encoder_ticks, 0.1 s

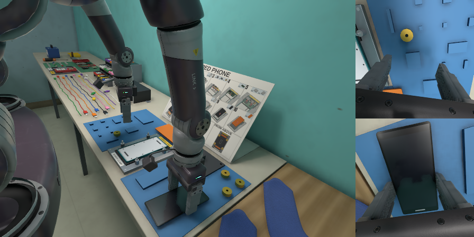R joints 1 23 36 104 0 16 5, 386 -194 19, 0 0 -100, 10 99 0, 73. L joints 2 21 28 103 1 28 -21, 418 201 78, 0 -1 -100, 31 95 -1, 80. Torso joints 677. Base. Camera 137 -439 421, 58 67 -46, 78 -62 8
2058,2311,2463,3236,2047,2229,2108,73,2074,2284,2365,3223,2062,2365,1805,80,677,0,0,2048

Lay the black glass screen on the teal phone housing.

2057,2310,2463,3237,2043,2230,2113,69,2147,2298,2365,3210,2049,2366,1685,80,677,0,0,2048
